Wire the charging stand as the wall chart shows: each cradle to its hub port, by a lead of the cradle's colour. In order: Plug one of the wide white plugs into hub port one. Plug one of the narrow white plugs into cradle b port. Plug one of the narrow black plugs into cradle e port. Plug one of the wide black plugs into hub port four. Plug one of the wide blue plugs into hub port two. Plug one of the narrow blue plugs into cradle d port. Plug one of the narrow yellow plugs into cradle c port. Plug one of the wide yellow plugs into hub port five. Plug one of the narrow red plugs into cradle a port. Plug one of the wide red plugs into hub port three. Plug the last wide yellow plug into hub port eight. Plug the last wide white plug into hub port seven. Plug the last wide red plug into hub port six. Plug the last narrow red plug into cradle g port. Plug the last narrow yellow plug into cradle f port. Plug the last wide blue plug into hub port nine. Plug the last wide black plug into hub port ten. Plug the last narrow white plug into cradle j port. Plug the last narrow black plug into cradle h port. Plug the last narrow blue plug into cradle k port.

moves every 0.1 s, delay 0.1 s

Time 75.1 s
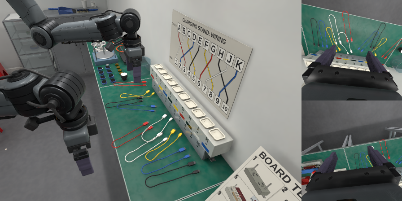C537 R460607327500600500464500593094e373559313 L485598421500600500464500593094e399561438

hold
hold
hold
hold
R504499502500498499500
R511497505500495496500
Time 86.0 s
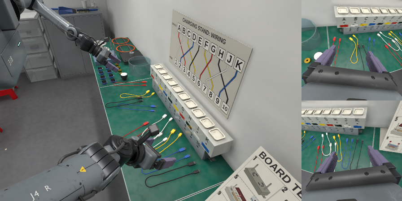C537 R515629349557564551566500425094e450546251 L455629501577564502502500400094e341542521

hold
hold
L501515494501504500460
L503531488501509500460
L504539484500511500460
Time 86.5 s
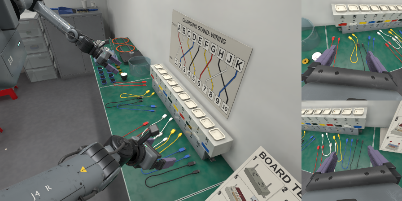C537 R515629349557564551566500425094e450546251 L455634499576564499498500400094e342544522

L504541484500512500500
L503542484500512500460
L503542483500512500460
L504542483500512500460
L504541484500512500469e521525494
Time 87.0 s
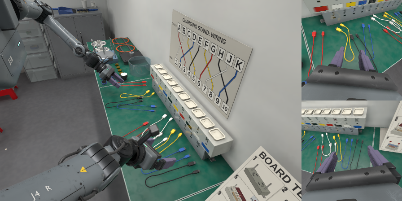C537 R515629349557564551566500425094e450546251 L457657490574564481475500403039e351559520

L504534488500508500500
L505526492500504500500
L503520495
L501514499
L500507500
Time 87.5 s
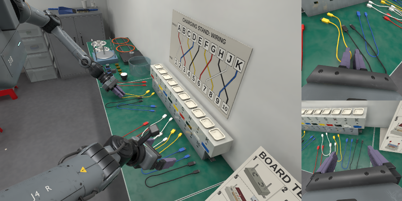C537 R515629349557564551566500425094e450546251 L460673485572564473465500406015e360571517

hold
hold
hold
L500502500500500500485
hold
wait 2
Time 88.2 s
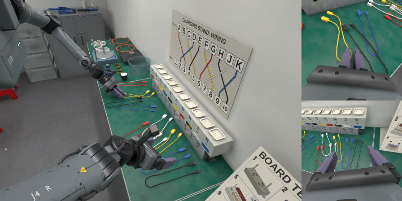C537 R515629349557564551566500425094e450546251 L459674485572564473464500407015e361572516

hold
hold
L501502500
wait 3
L492500510501499500500
L482498520501498500500
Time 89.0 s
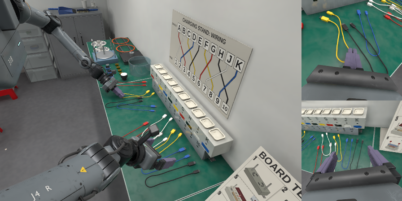C537 R515629349557564551566500425094e450546251 L459674485572564473464500407002e361572517

L473497526500497500500
L469498526499496500500
L467499521500496500500
L465500516500496500500
L464501512500496500500
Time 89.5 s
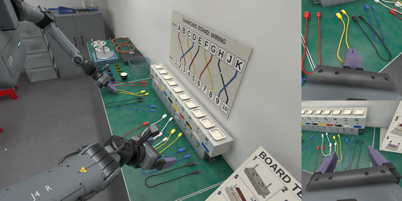C537 R515629349557564551566500425094e450546251 L445673497573565478470501405001e351565519

L465501509500496500500
L473502505
R500500500 L482502503500499499500
L491502502
hold
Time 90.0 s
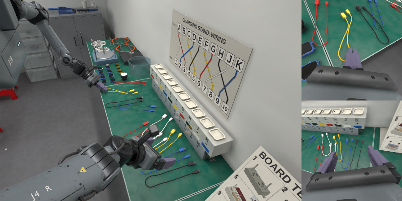C537 R515629349557564551566500425094e450546251 L428673501574564481475501403001e344560519

hold
hold
L500500500500500501515
L500500500500500500514
hold
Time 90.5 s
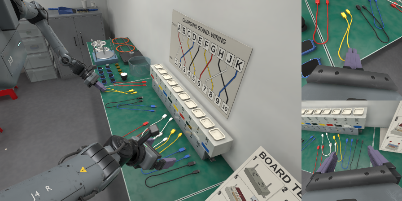C537 R515629349557564551566500425094e450546251 L428673501574564482475501403001e344560519

hold
hold
hold
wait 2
L501485499
L504472496500498500514
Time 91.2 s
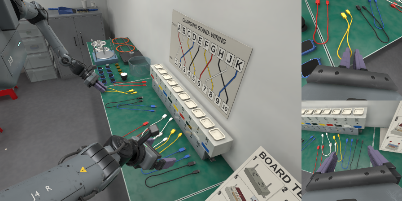C537 R515629349557564551566500425094e450546251 L428673501574564482475501403015e344560519

L516475487500494501500
L530485475500490500500
L539493467500487499500
L540497465500485500500
L539498466500485500500e524534492
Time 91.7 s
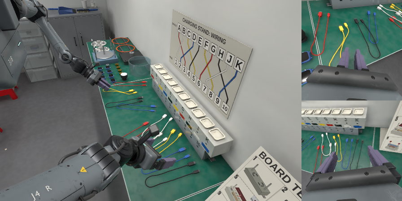C537 R515629349557564551566500425094e450546251 L439663492576564492489501401027e345559519

L539498466500486500500
L540498466500486500500
L539499466500485500500
L539498466500485500500
L539498466500485500500
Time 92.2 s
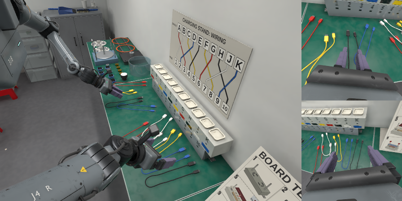C537 R515629349557564551566500425094e450546251 L462662473575564514518500402029e360580512

L539498467500486500500
L539499466500486500500
L538499467501485500500
L539499466501485500500
L539499466500486500500
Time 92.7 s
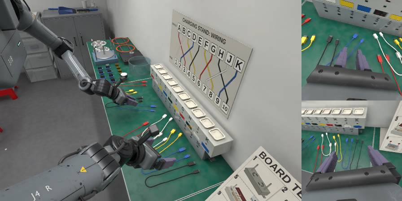C537 R515629349557564551566500425094e450546251 L484662455569564534544500410029e384600491

L539498466500486500500
L537498467501486500500
L536497467500486499500
L530498473500488500500
L521499480500492500500
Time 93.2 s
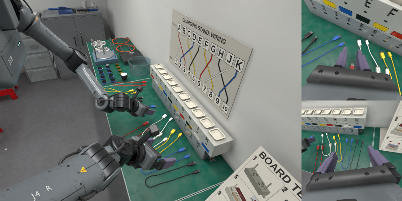C537 R515629349557564551566500425094e450546251 L506661436557564551567500426029e411603460

L511500490500496500500
hold
hold
hold
L509505509500497500496
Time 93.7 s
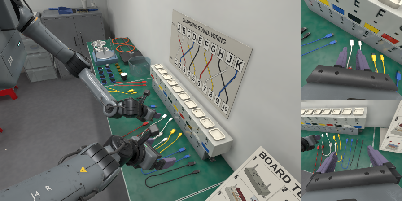C537 R515629349557564551566500425094e450546251 L511661431553564556573500431029e417601448

L518510518500494500500
L522513522500493500500
L522515523499493500500
L517517518499495500500
L511517512
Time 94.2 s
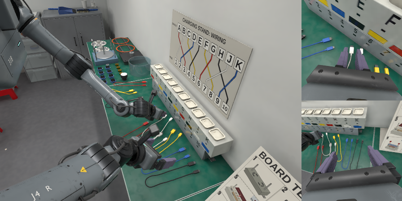C537 R515629349557564551566500425094e450546251 L520666440546564561579500439025e421598440

L505515505500499500500
L501512502
L500506499
L500502500
hold
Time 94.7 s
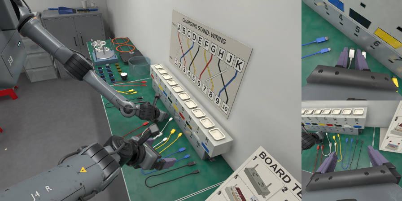C537 R515629349557564551566500425094e450546251 L523673444545564562581500441025e425594431

hold
L500500500500500500475
hold
hold
hold
hold
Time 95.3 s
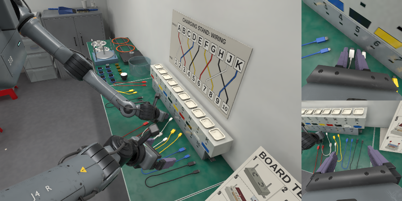C537 R515629349557564551566500425094e450546251 L523673444545564562581500441024e425594431

hold
hold
hold
L500483500
L499465500
L497457504500501500500
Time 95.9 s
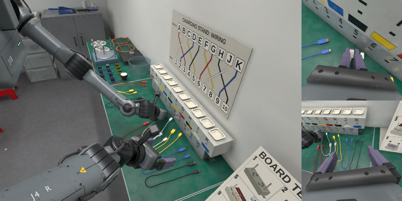C537 R515629349557564551566500425094e450546251 L523668443545564562581500441015e424595434

L495456510
L488469524500504500500
L481485539500507500500
L477496548501509500500e464512554
L477499549501509500500
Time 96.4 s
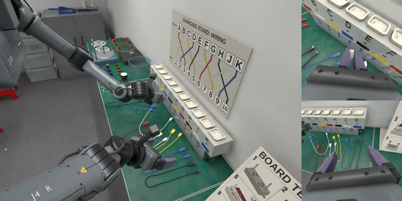C537 R515629349557564551566500425094e450546251 L516652456550565558575500434015e416599461

L478500547500509500500
L478499548500510500500
L479502548500511499500
L482506548500512499500
L488513546500514500500e456502518
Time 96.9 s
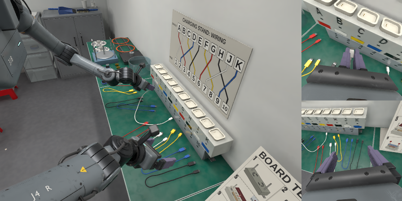C537 R515629349557564551567500425094e450546251 L504653482560564547562500421015e390604483

L493519543500517500500e467498515
L496521536500516500500
L499519528499513500500
L505515518499508500500
L509510511500504500500
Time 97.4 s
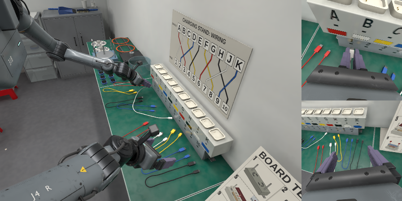C537 R515629349557564551566500425094e450546251 L501662502571564530539500408015e375602491

L506505505
hold
hold
hold
L503500500
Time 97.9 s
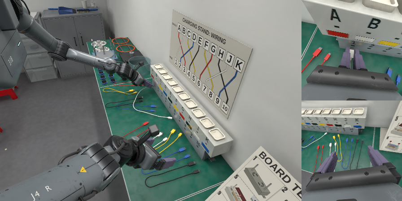C537 R515629349557564551566500425094e450546251 L502664504571564528537500407015e377601491

L505501500
L505501501
L505500502
L508499503
L511499504
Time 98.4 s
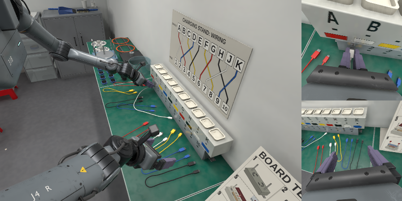C537 R515629349557564551566500425094e450546251 L505664505571565528536500407015e379601491

L513499505
L514498506
L512498505
L511498505
L507498503
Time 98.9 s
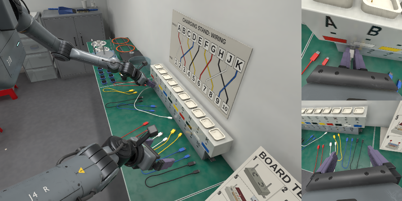C537 R514630349557564551566500425094e450546251 L507665505570566528536500407015e383601490

L502498501
L500498500
L499498499
L499498499
L499498499500500499500
hold
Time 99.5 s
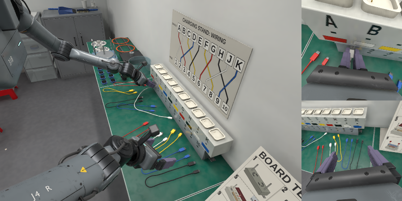C537 R515629349557564551566500425094e450546251 L507665505571565528537500407015e381601491

hold
L498498499500500499515
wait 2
L498498499500500500500
hold
L498500500
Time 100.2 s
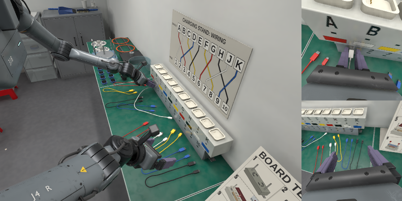C537 R515629349557564551566500425094e450546251 L506664505571564528537500407029e381601491

hold
hold
hold
hold
L489492496
L478484489e474499508
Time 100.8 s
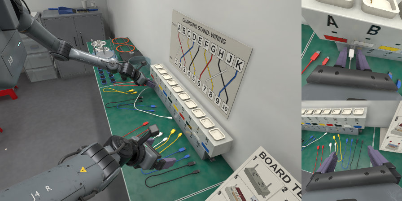C537 R515629349557564551566500425094e450546251 L506664505571564528537500407030e381601491

L479484479500503500500e476500506
L488488468500507500500e485500503
L502494458500510500500e498502497
L511500452500512500500e509505492
L515502448500513500500e514506489
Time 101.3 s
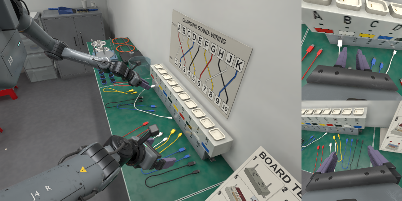C537 R515629349557564551566500425094e450546251 L500657488574564520526500403030e372601493

L514503448500513500500
L514502450500513500500
L514503450500513500500
L515503450500513500500
L514502451499513500500
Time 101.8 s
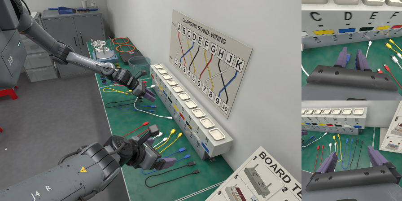C537 R515629349557564551566500425094e450546251 L509659460577564501501500400030e381604486

L511502458499511500500e516504485
L508502469500508500500e512504487
L504501483
L501500495500501500500
hold
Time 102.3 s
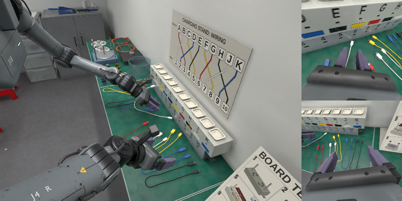C537 R515629349557564551566500425094e450546251 L514660443576564489486500401030e389606480

L500500501
hold
hold
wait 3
L512505498499501497489
L525512496499502493500
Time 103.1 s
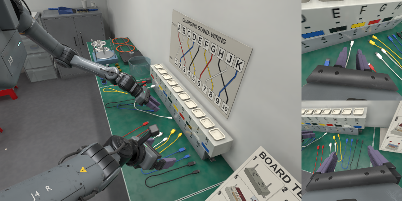C537 R515629349557564551566500425094e450546251 L514660443576564489486500401030e389606480

L531514494499503491500
L530516494499503492500
L523517496499502494500
L515517497499501496500
L507515499
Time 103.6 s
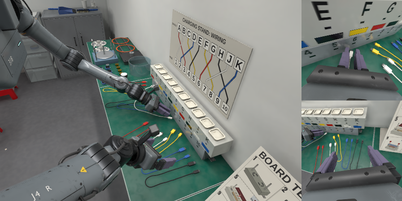C537 R515629349557564551566500425094e450546251 L529669441583553484481500402019e401605471

L502511500
L500506500
hold
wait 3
L499501500
hold
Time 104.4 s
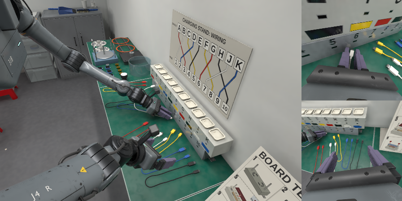C537 R515629349557564551566500425094e450546251 L530673440584552484481500402019e404605467

hold
hold
L500500500500500500481
hold
hold
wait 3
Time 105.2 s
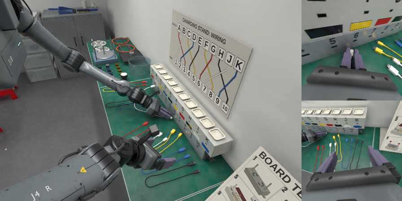C537 R515629349557564551566500425094e450546251 L530673440584552484481500402012e404605467

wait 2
L497485499
L494470498
L491462498e483501518
L490460501500499500500e482501518
L487466514500495500500
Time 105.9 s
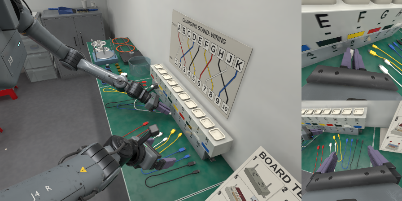C537 R515629349557564551566500425094e450546251 L527662440584552484482500402011e399605473

L484475530500491500500
L482485541500489500500
L483492546500487500500
L483495548500487499500
L482495548500487499500e477499512
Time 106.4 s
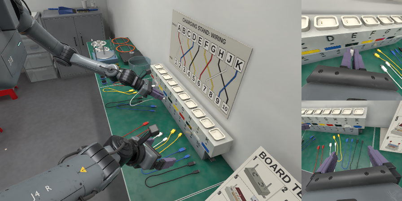C537 R515629349557564551566500425094e450546251 L518650456585553499499500400011e386605484

L482494548500486500500e479498510
L482495547500486500500e481496510
L483494547500487500500e482496511
L483495547500487500500
L486496541500489500500
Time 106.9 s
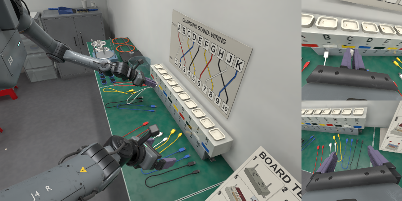C537 R515629349557564551566500425094e450546251 L508647483583552520524500403011e375603490

L491498531500492500500
L500502520500494500500
L506504512
L506503505
hold
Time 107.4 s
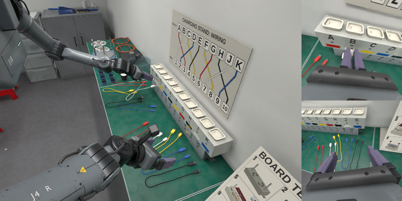C537 R515629349557564551566500425094e450546251 L505646498579552531537500407011e373601492

hold
hold
hold
hold
L502499501
L504499502501499500500
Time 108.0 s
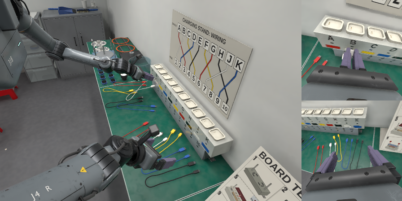C537 R515629349557564551566500425094e450546251 L505647498579552531537500407011e373601492

L505499502
L505500501500500500500
L506500503
L509500504
L511499505
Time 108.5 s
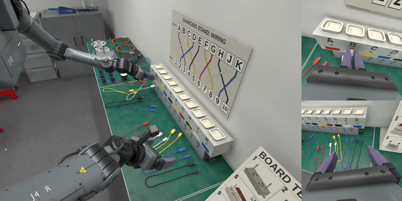C537 R514629349557564551566500425094e450546251 L507647499579552532537500407011e375601492

L513497505
L512496505
L509496504
L506496503
L502496501
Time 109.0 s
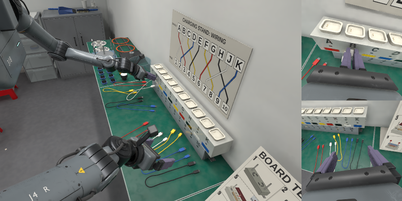C537 R514630349557564551566500425094e450546251 L508647500578554532537500407011e378601492

L499496500
L498497500
hold
L498499499
hold
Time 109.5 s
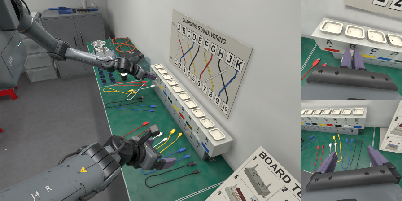C537 R515629349557564551566500425094e450546251 L508647500579552532538500407011e376601492

hold
L498500499500500500518
hold
hold
hold
hold
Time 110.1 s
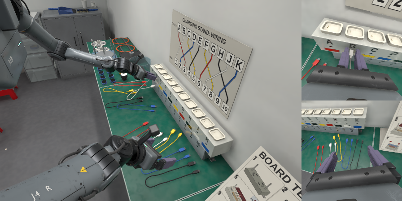C537 R515629349557564551566500425094e450546251 L508646499579552532538500407028e376601492

hold
hold
hold
L489492496
L477484491e478497507
L469484486500500501500e473497507
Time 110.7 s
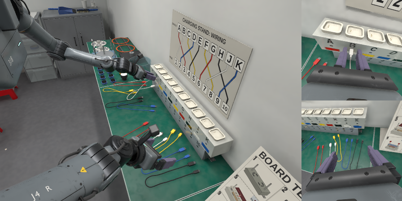C537 R515629349557564551566500425094e450546251 L506645499579552532538500407029e374601493

L466487481499499502500e473496506
L465493474499498503500e476497503
L464499469498498504500e480499500
L463502467498498505500e482501499
L463503467498498505500
